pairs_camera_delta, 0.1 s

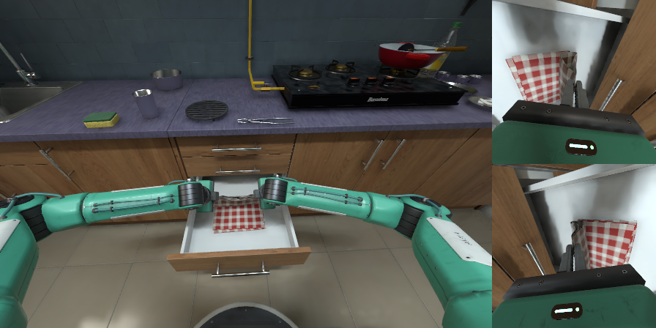R 62 130 734, -13 23 97, 8 97 -22, 4. L -130 137 725, 17 21 96, 0 -98 21, 5. Base. Head 0 42. Camera 1158, 0 -74 -67

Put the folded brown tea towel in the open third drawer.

R: position x=+1 y=+25 z=-3 rotation rx=-1.0 ry=+0.0 rz=+0.0 grip=-3 | L: position x=+1 y=+25 z=-3 rotation rx=-1.0 ry=+0.0 rz=+0.0 grip=+2 | base forward=+0 left=+0 turn_left=+0.0
